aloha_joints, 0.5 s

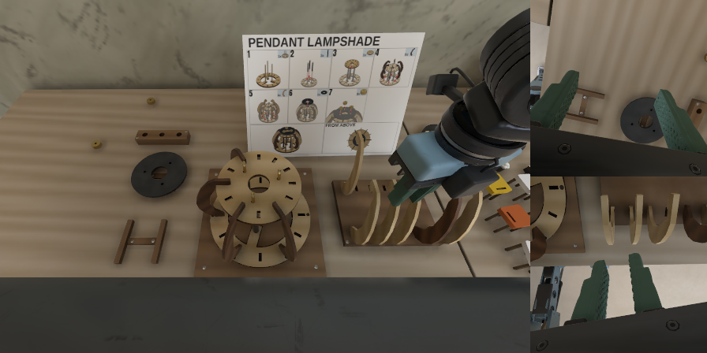R joints 145 55 -110 137 105 -81 66, 345 -213 223, 0 1 -100, 21 -98 -1, 22. L joints 142 76 -100 119 -85 110 -46, 395 426 279, -2 21 -98, 100 5 -1, 76. Torso joints 419. Base. Head 0 57. Camera 177 0 533, 54 0 -84, 0 -100 0
[2.483, 1.324, -1.745, 2.069, -1.482, 1.918, -0.808, 0.69, 2.527, 0.958, -1.913, 2.388, 1.833, -1.410, 1.149, 0.20, 0.419, 0.000, 0.000, 0.000, -0.001, 0.995]

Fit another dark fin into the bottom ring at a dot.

[2.483, 1.324, -1.745, 2.068, -1.482, 1.919, -0.809, 0.69, 2.554, 1.319, -1.992, 2.316, 1.735, -1.555, 0.953, 0.20, 0.419, 0.000, 0.000, 0.000, -0.001, 0.995]
